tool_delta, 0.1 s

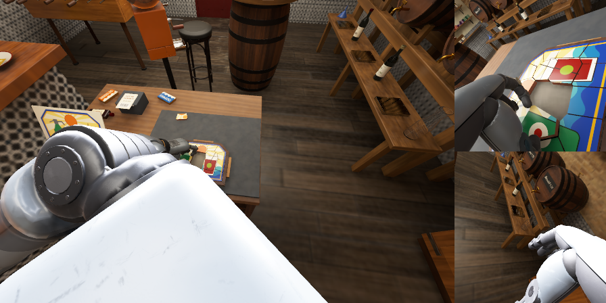R 532 168 107, 0 100 0, 73 0 68, 96, tips 17 -13 122, 29 106 123, 6 107 125, -18 107 121. L -183 652 382, 2 100 2, -71 3 -70, 26, tips 17 -17 108, 27 -75 109, 6 -45 64, -14 -43 56. Base. Head 47 57. Camera 1513, 0 84 54, 100 0 0

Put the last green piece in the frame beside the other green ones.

R500500500 L499501504500500500485t501493499i500507498m500500500r500500500 B500500500 E500500
